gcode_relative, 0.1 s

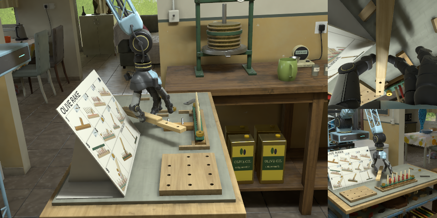R 687 3 94, 2 1 -100, 66 75 2, 25, tips 0 -27 175, 30 95 176, 0 21 177, -30 95 176. Base. Camera 835 -1228 565, -6 94 -34, 100 5 -5

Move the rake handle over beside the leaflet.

G91 G1 X-4.2 Y6.8 Z-0.2 A-0.1 B0.0 C7.0 S9.7
